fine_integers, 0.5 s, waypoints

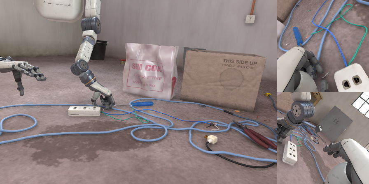R 422 -61 121, 29 53 -80, 28 75 60, 96, tips 15 -12 123, 21 106 124, 4 106 125, -13 107 122, -28 104 102. L 388 222 -4, 7 0 -100, 0 -100 0, 6, tips 17 -31 106, 18 -62 107, 6 -43 74, -10 -40 66, -22 -39 60. Camera 1246 157 329, -93 25 -26, 24 97 7
42223,-6090,12138,5352,27617,8946,9600,1496,-1206,12306,2111,10567,12423,396,10634,12532,-1253,10671,12162,-2814,10437,10222,38796,22225,-439,-31367,73,-1173,649,1720,-3122,10639,1786,-6219,10744,645,-4323,7401,-1018,-3998,6606,-2154,-3921,5978

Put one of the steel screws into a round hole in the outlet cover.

42217,-6055,12090,5446,27624,8871,9600,1492,-1201,12307,2112,10563,12425,394,10632,12533,-1256,10667,12163,-2816,10435,10223,38726,22196,-559,-31390,84,-1156,0,1716,-3618,10632,1786,-5682,10771,636,-4320,7431,-1029,-4014,6631,-2154,-3924,5987
